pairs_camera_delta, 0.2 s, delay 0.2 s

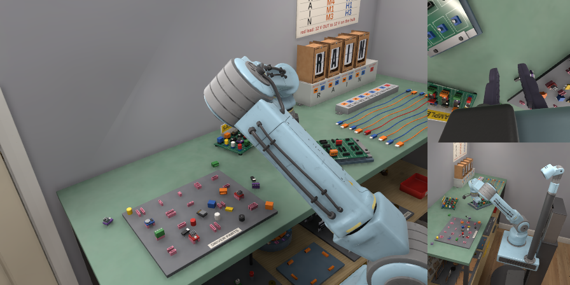R 205 12 969, 17 88 45, -12 47 -87, 28. Base. Camera 577, -8 -88 -47

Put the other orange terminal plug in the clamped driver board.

position x=-57 y=+13 z=-13 rotation rx=-4.7 ry=-33.9 rz=-1.0 | base forward=+0 left=+0 turn_left=+0.0
